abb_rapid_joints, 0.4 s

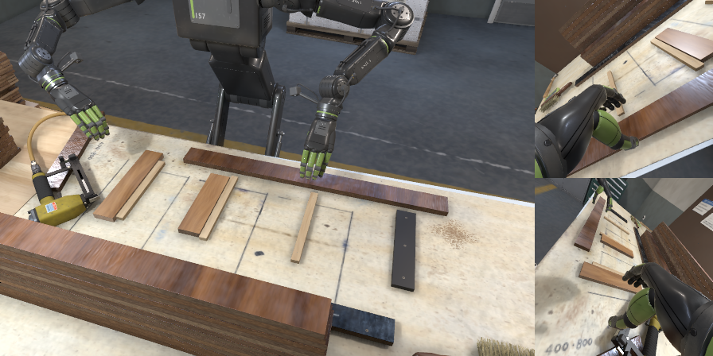R joints 59 61 -67 91 114 -56 -58, 483 -231 130, 4 17 -98, 30 94 17, 78, tips 15 0 124, 21 93 125, 4 93 125, -12 93 121, -28 95 107. L joints -34 78 7 121 40 -37 48, 387 375 65, 6 -9 -99, -100 0 -6, 72, tips 15 -3 125, 21 -90 126, 4 -90 125, -12 -90 122, -27 -89 109. Torso joints 435. Camera 1214 495 785, -70 -20 -68, -28 96 0
T_ROB_R: MoveAbsJ [58.6,60.8,-66.6,91.3,114.1,-55.6,-58.1], vmax, fine, tool0;
T_ROB_R: g_MoveTo 77.6;
T_ROB_R: Set_thumb [14.7,0.3,124.2];
T_ROB_R: Set_index [21.1,92.8,125.4];
T_ROB_R: Set_middle [3.7,93.0,125.5];
T_ROB_R: Set_ring [-12.5,93.4,121.5];
T_ROB_R: Set_little [-27.6,95.3,106.9];
T_ROB_L: MoveAbsJ [-33.9,78.0,6.7,120.6,39.8,-36.5,47.8], vmax, fine, tool0;
T_ROB_L: g_MoveTo 71.7;
T_ROB_L: Set_thumb [14.7,-3.2,124.6];
T_ROB_L: Set_index [21.4,-90.2,125.8];
T_ROB_L: Set_middle [4.4,-89.6,125.1];
T_ROB_L: Set_ring [-12.2,-90.2,121.7];
T_ROB_L: Set_little [-27.0,-89.0,109.2];
Set_torso [434.9];

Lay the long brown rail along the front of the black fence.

T_ROB_R: g_MoveTo 78.2;
T_ROB_R: Set_thumb [14.5,-0.3,124.3];
T_ROB_R: Set_index [21.1,93.0,125.4];
T_ROB_R: Set_middle [3.7,93.2,125.5];
T_ROB_R: Set_ring [-12.4,93.5,121.4];
T_ROB_R: Set_little [-27.6,95.3,107.1];
T_ROB_L: MoveAbsJ [-27.5,73.7,-2.9,116.2,36.6,-34.3,45.9], vmax, fine, tool0;
T_ROB_L: g_MoveTo 72.2;
T_ROB_L: Set_thumb [14.9,-2.7,124.7];
T_ROB_L: Set_index [21.4,-90.4,125.8];
T_ROB_L: Set_middle [4.4,-89.7,125.1];
T_ROB_L: Set_ring [-12.1,-90.4,121.7];
T_ROB_L: Set_little [-28.1,-92.0,108.7];
